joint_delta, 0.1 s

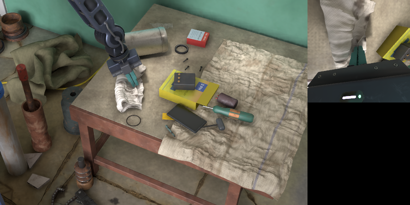R joints -24 83 -23 84 24 8 -66, 905 -52 30, 22 -28 -94, 87 -38 31, 2. Camera 172 -1022 1246, 44 51 -74, 76 -65 0

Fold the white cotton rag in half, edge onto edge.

R508494514505474489469501
